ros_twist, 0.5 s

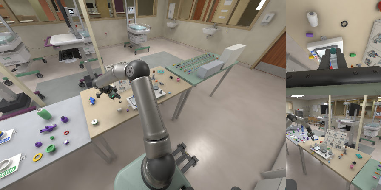R 602 -22 127, 5 -51 -86, 99 -5 9, 15. Base. Camera 2 107 705, 61 -38 -69, -52 -85 0

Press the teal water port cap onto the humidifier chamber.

twist: {linear: {x: -0.073, y: -0.168, z: 0.051}, angular: {x: 1.08, y: -0.12, z: -0.12}}
gripper: {position: 0.000}
cmd_vel: {linear: {x: 0.000, y: 0.000}, angular: {z: 0.000}}
